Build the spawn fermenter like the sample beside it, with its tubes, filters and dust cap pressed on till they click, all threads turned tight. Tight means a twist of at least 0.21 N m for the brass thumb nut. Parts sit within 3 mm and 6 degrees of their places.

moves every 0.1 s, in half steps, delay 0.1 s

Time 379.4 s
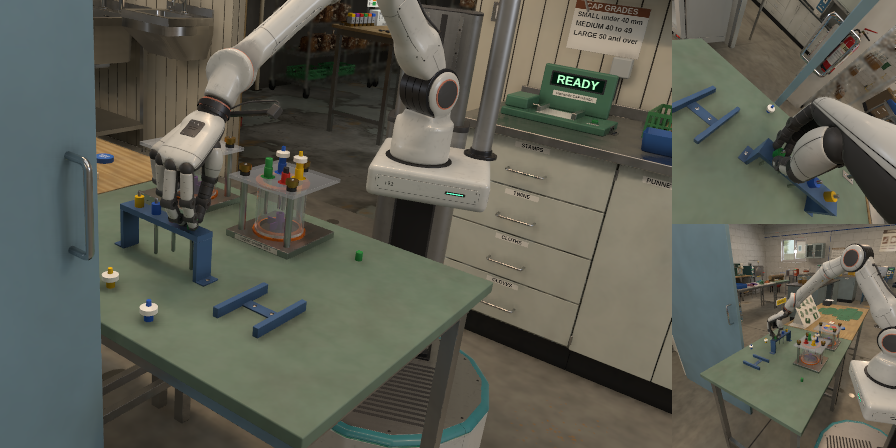C522 R445624547500600501455501411009t521550676i534581678m509579677r486557590l470556581e523502632

Rt501512497r500500496
Rr500501496l500501497
Rt501513496m499495497r500501496l500501497
R503482503i498492497r499501496l500501497
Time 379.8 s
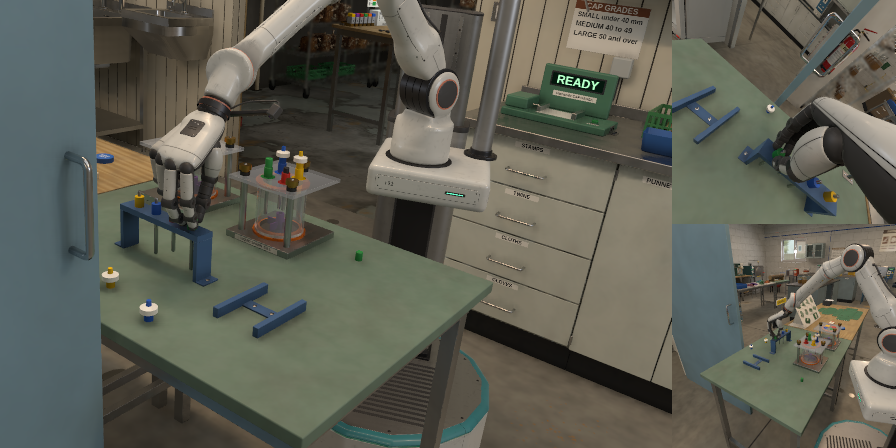C522 R445624547500600501455501411008t521550677i534580679m509578678r487557585l470558576e523502633

R503454503t502514496r499501496l500501497
R501432501t502514496i498491497m500494498l500501497
R501426501t502515496r500502498
R501428501l500501499
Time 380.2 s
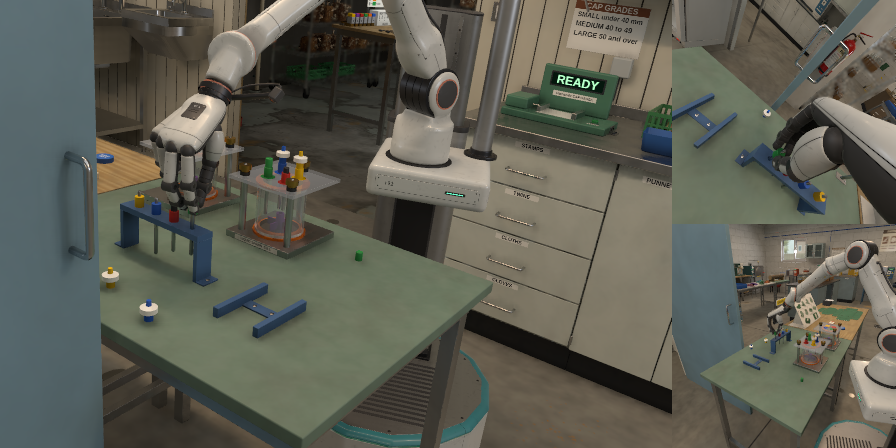C522 R445612547499600501455500411008t521550677i534580679m509578678r486558581l469559573e527498636

R501430501m500494497r500502499
R501428504t502515495r499502499
R500424508t502516495i498490496
R499424528
